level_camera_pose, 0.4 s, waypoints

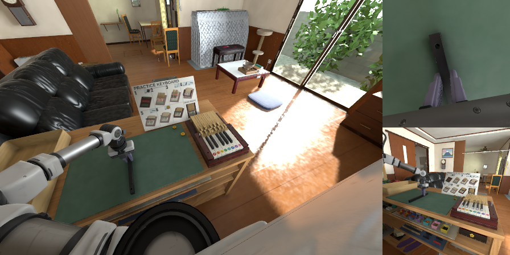R -344 629 362, 0 100 0, 92 0 38, 15. Base. Camera 660, 0 72 69, 100 0 0
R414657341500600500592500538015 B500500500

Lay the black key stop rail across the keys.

R417645341500600500595500531000
